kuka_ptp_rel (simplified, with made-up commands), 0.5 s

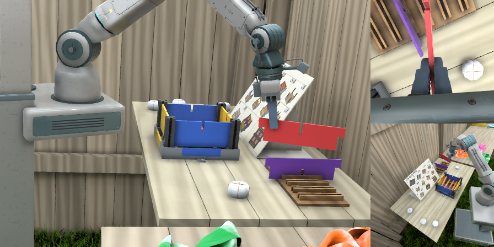R joints 39 45 -29 81 32 51 -37, 418 -527 177, 16 -13 -98, -65 -76 0, 5. Torso joints 544. Base. Camera -482 -1554 544, 50 82 -28, 86 -50 8

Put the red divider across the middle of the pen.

PTP_REL {A1 -27.30, A2 -12.08, A3 -15.20, A4 23.12, A5 -3.83, A6 -7.82, A7 34.10}
GRIP(0.0)
